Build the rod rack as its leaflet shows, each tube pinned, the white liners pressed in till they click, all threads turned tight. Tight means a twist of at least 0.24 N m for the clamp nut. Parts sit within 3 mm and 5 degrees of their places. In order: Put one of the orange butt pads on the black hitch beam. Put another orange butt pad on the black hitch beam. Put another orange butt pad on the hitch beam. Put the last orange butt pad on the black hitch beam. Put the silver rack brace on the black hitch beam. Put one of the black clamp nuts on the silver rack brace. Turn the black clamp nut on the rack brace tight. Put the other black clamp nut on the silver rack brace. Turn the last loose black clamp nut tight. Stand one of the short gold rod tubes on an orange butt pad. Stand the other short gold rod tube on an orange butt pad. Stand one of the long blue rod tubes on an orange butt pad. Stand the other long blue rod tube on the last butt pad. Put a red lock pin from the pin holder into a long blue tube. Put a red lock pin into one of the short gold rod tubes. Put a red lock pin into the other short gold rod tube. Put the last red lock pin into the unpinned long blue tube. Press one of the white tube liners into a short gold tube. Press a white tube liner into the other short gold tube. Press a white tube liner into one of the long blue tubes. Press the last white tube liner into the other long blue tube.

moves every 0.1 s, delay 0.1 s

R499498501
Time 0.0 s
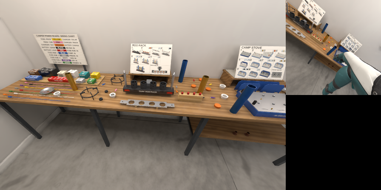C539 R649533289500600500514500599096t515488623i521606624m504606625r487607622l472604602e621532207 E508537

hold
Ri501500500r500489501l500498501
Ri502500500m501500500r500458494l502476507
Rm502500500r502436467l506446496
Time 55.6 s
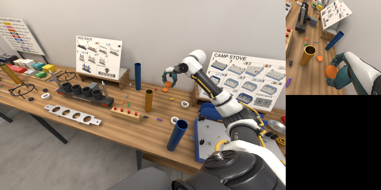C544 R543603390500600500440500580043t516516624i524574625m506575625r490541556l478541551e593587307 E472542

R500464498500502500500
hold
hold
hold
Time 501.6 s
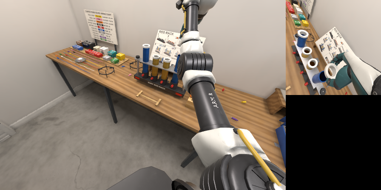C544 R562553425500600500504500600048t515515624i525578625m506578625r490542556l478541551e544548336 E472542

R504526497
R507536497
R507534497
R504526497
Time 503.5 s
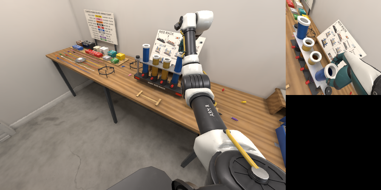C544 R565574424500600500504500600048t516515624i524578625m507578625r490543556l478542551e552569334 E472542

R499505498
R499507498
R499509499
R499512499
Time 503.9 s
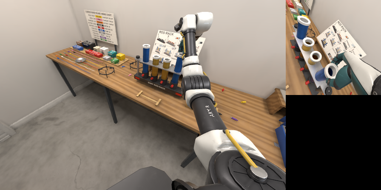C544 R565574424500600501504499600048t516515624i524578625m507578625r490543556l478542551e553570335 E472542

R499514499
R499516499
R500499500500500500500
R499499500499500500500
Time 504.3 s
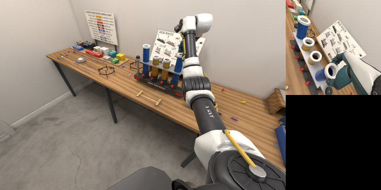C544 R565575425500600502504498600048t516515624i524578625m507578625r490543556l478542551e554571335 E472542

hold
R498500498
hold
hold
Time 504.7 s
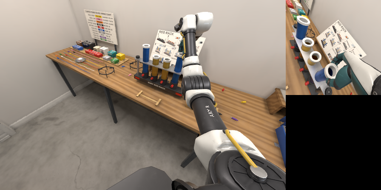C544 R565574424500600502504498600048t516515624i524578625m507578625r490543556l478542551e553570334 E472542

R500498498500500500500
hold
hold
R499498498
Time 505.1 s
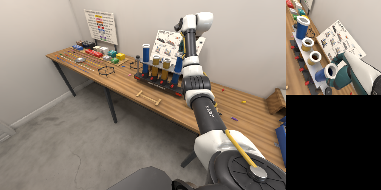C544 R565574424500600502504498600048t516515624i524578625m507578625r490543556l478542551e553570334 E472542

hold
R499499498t501522496i499489499m499489498
R498500498499500500500t500502500i500499500m500499500
Rt500498500i500502500m500502500
Rt500496500i500504500m501504500
Rt500491499i500509500m500509500r500499502l500499501
Ri499509500m500509500l500499503
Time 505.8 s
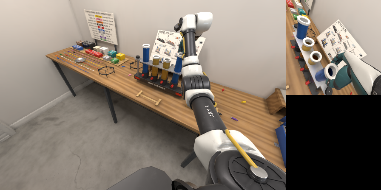C544 R565575424500600501504499600053t516512625i524580625m506580625r490543556l478542551e552570334 E472542

R500498497t499496500i499503500m500504500r500498506l500498503
Rt499501500m500499500r500499504l501498506
Rl501499503
Rr500500502
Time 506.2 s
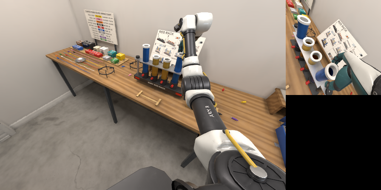C544 R565575424500600500504500600066t515506624i524586626m507587625r490541561l478540554e553570334 E472542

Rt500501500l500500502
Rr500500502
R499491498r500500502
R499478498r500500502l501500502
R503464496r500500502
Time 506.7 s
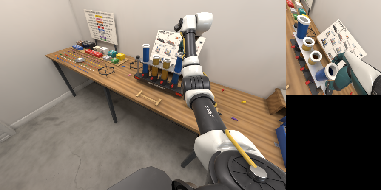C544 R565574424500600500504500600063t515508624i523586626m507586626r490541564l478540558e552570334 E472542

R511455490
R520452484499500500500r500499501
R528450480
R531450478
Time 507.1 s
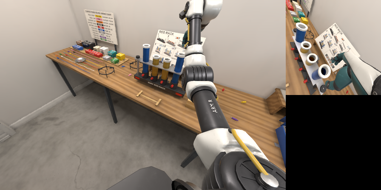C544 R567562422500600500504500600063t515508624i523586626m507586626r490541565l479540559e551558336 E472542

R531451477499500499500
R525459480
R514475488
hold
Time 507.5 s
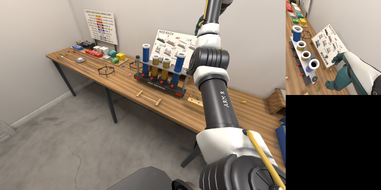C544 R579544415500600499504501600063t515508624i523586626m507586626r490540566l479540559e554542334 E472542

hold
hold
hold
hold
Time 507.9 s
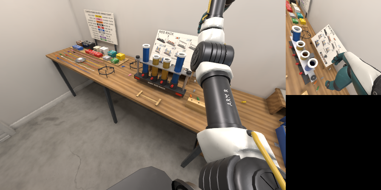C544 R582540413500600499504501600063t515508624i523586626m507586626r490540566l479540559e554539334 E472542

R500497496
hold
hold
hold
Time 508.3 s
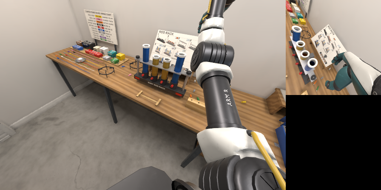C544 R582540413500600499504501600063t515508624i523586626m507586626r490540566l479540559e554539334 E472542

hold
hold
hold
hold
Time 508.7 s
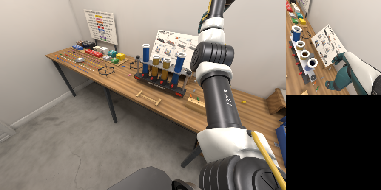C544 R582540413500600499504501600063t515508624i523586626m507586626r490540566l479540559e554539334 E472542

hold
hold
hold
hold
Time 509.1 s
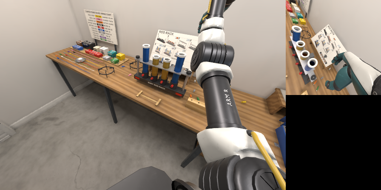C544 R582540413500600499504501600063t515508624i523586626m507586626r490540566l479540559e554539334 E472542

done
